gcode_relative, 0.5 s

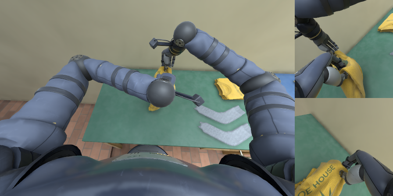R 549 -72 1038, -15 -3 -99, 97 20 -15, 1, tips 16 42 122, 21 57 125, 4 57 125, -13 52 122, -28 54 110. L 403 -76 1037, 22 -6 -97, -94 25 -22, 0, tips 17 -44 121, 21 -60 125, 4 -59 125, -13 -55 121, -28 -56 109. Base. Head 3 58. Camera 119 4 1414, 53 3 -85, 5 -100 0

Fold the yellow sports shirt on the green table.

T1 G91 G1 X1.2 Y0.5 Z23.4 A0.0 B0.0 C0.0 S0.0
T2 G91 G1 X-0.6 Y-0.2 Z23.5 A0.0 B0.0 C0.0 S0.0
